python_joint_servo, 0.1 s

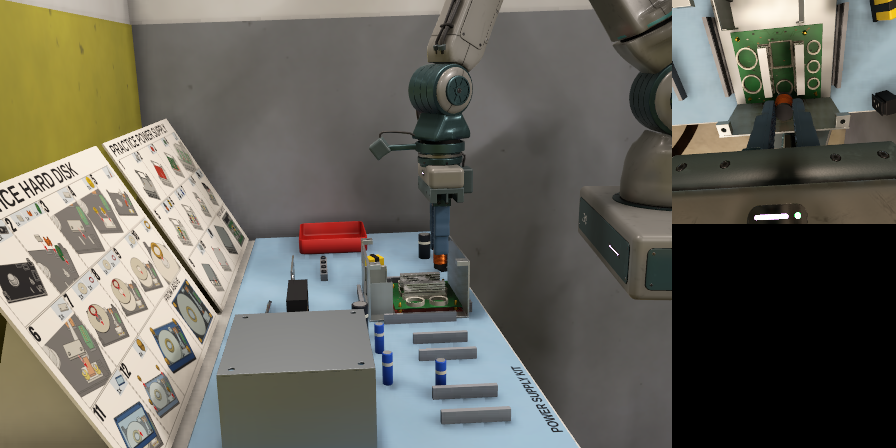R joints -3 27 19 130 -20 26 28, 417 130 100, 0 0 -100, 18 -98 0, 17. Torso joints 548. Base. Camera 422 1097 369, 15 -96 -24, -99 -14 -3
arm.servo_j([-0.056, 0.466, 0.338, 2.262, -0.348, 0.457, 0.495])
arm.gripper.move(0.017)
torso.move(0.548)
base.move(0.000, 0.000, 0.000)

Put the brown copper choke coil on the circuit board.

arm.servo_j([-0.061, 0.476, 0.332, 2.263, -0.353, 0.446, 0.501])
arm.gripper.move(0.000)
base.move(0.000, 0.000, -0.001)
